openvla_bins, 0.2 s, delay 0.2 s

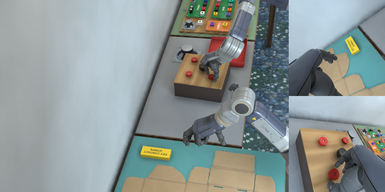R 275 -86 1815, 10 73 68, -44 -58 69, 23, tips 15 20 125, 15 73 126, 6 44 74, -10 40 66, -21 39 59. L 203 153 1474, 10 73 67, 98 4 -19, 96, tips 15 12 123, 23 -106 124, 6 -106 125, -10 -40 66, -21 -39 60. Base. Camera 1288, -10 -73 -67

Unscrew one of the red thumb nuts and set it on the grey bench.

128 128 128 128 128 128 39 129 133 129 129 124 128 128 128 128 128 128 128 128 128 128 128 128 128 128 128 128 255 128 128 128 128 128 128 128 128 128 128 128 128 128 128 128 128 128 128
